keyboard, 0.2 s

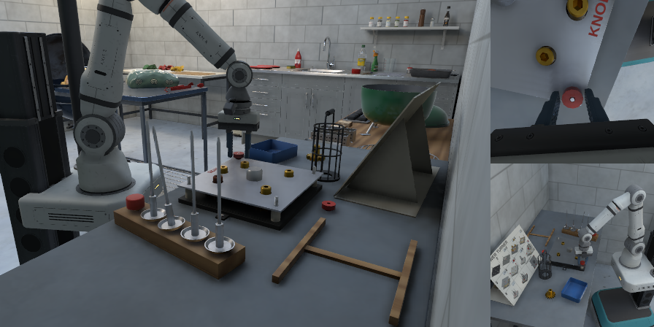R -15 303 1010, 0 100 0, -98 0 19, 39. Base. Camera 356, 0 31 95, 100 -1 0

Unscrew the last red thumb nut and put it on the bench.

> e26
